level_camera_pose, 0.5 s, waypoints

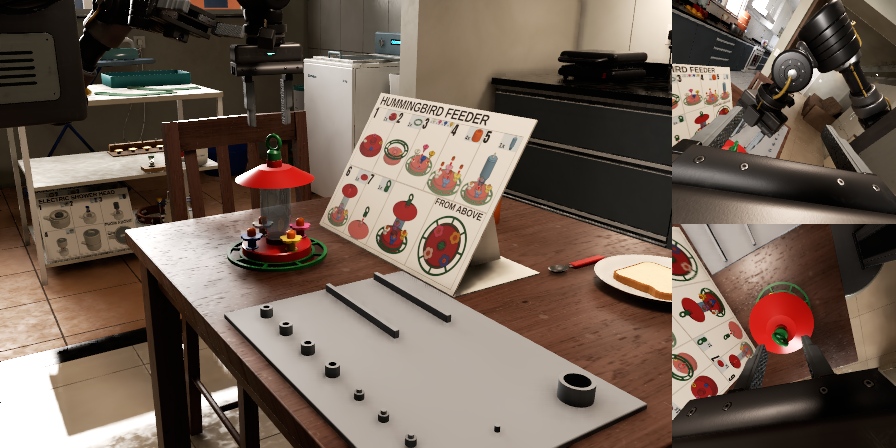R -113 168 1097, 1 100 1, -94 1 -34, 48. L -211 10 1160, 70 7 -71, -65 -36 -67, 110. Base. Camera 422, 0 31 95, 100 0 0
R472542524501600501406501466048 L447503540570507429435464433110 B500500500

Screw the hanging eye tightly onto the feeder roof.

R465535506500600501406501465048 L447503540570507429436464433110
